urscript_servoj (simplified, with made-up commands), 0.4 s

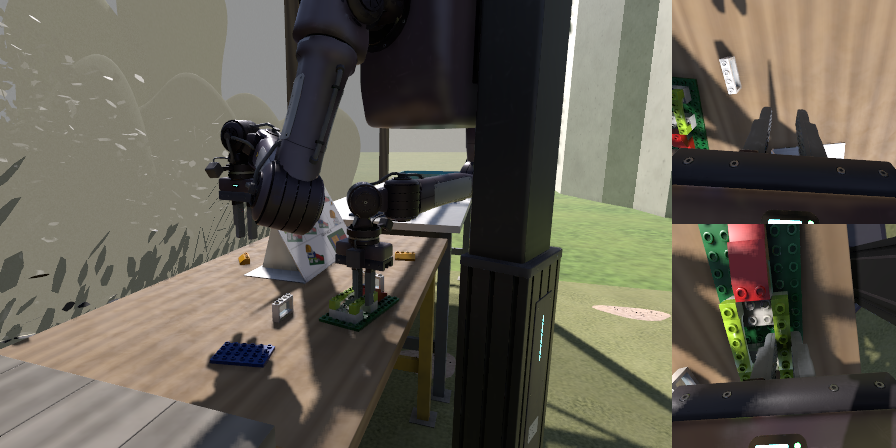R joints -2 12 -82 102 37 -90 124, 158 69 785, 0 0 -100, -98 -19 0, 14. L joints 1 20 -27 116 49 -115 83, 393 192 911, 0 0 -100, 98 18 0, 26. Torso joints 811. Base. Camera -368 704 1106, 68 -71 -19, -73 -69 -1
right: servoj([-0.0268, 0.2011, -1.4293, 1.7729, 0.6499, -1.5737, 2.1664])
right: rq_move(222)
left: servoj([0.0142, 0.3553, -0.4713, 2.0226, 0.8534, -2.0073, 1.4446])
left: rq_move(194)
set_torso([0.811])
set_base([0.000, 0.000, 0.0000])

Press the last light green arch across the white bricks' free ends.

right: servoj([-0.0275, 0.2063, -1.4313, 1.7777, 0.6516, -1.5734, 2.1668])
right: rq_move(194)
left: servoj([0.0142, 0.3570, -0.4718, 2.0257, 0.8531, -2.0091, 1.4464])
set_base([0.000, 0.000, -0.0001])
